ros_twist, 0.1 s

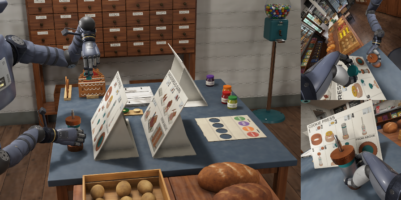R 369 109 882, 0 82 -57, 99 8 12, 46, tips 15 15 124, 21 76 125, 4 77 126, -13 73 121, -27 73 109. L 420 212 1148, 1 1 -100, -33 94 1, 33, tips 16 -21 125, 23 -69 126, 5 -69 125, -10 -43 56, -22 -42 51. Camera 958 -1598 1731, -13 92 -36, 99 14 -1

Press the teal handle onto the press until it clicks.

right_twist: {linear: {x: 0.000, y: 0.000, z: 0.000}, angular: {x: 0.00, y: 0.00, z: 0.00}}
right_gripper: {position: 0.031}
right_thumb: {thumb_x: 0.000, thumb_y: 0.000, thumb_z: 0.000}
right_index: {index_x: 0.000, index_y: 0.000, index_z: 0.000}
right_middle: {middle_x: 0.000, middle_y: 0.000, middle_z: 0.000}
right_ring: {ring_x: 0.000, ring_y: 0.000, ring_z: 0.000}
right_little: {little_x: 0.000, little_y: 0.000, little_z: 0.000}
left_twist: {linear: {x: -0.106, y: -0.198, z: -0.116}, angular: {x: -0.03, y: 0.00, z: -0.85}}
left_gripper: {position: 0.018}
left_thumb: {thumb_x: 0.000, thumb_y: 0.000, thumb_z: 0.000}
left_index: {index_x: 0.000, index_y: 0.000, index_z: 0.000}
left_middle: {middle_x: 0.000, middle_y: 0.000, middle_z: 0.000}
left_ring: {ring_x: 0.000, ring_y: 0.000, ring_z: 0.000}
left_little: {little_x: 0.000, little_y: 0.000, little_z: 0.000}
